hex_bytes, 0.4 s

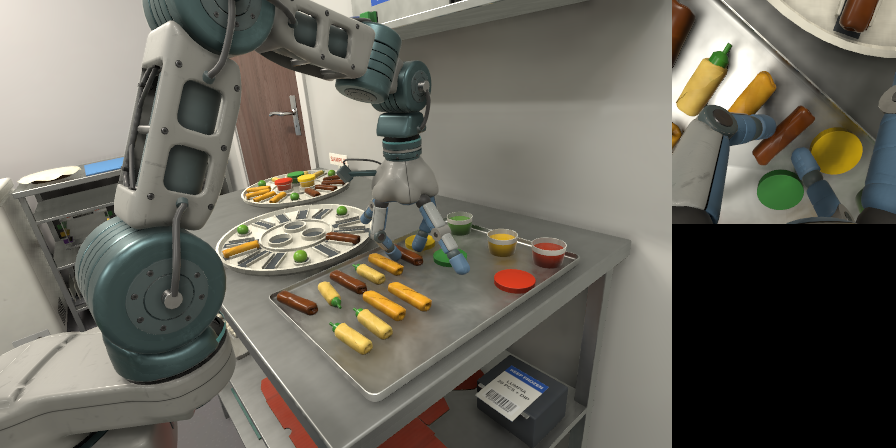R 83 294 595, -2 100 3, 87 0 50, 28, tips 0 -24 157, 124 0 138, 0 24 158, -124 0 138. Base. Camera 320, -5 37 93, 99 14 0

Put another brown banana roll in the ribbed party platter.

8097F681D800800800D2E800800800800800800800800800800800800800800800
